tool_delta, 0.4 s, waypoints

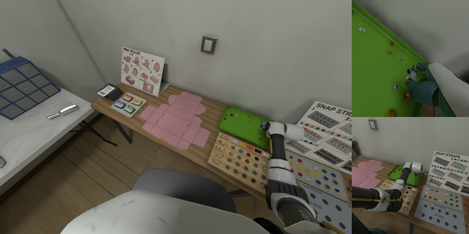R 569 678 367, -1 100 0, 48 0 88, 0, tips 33 78 95, 28 111 121, 5 40 64, -10 38 59, -22 38 55. Base. Camera 1498, 0 80 60, 100 1 0

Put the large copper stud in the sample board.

R509492500500500500500t500500500i500499500m500500500r500500501l501500500 B500500500
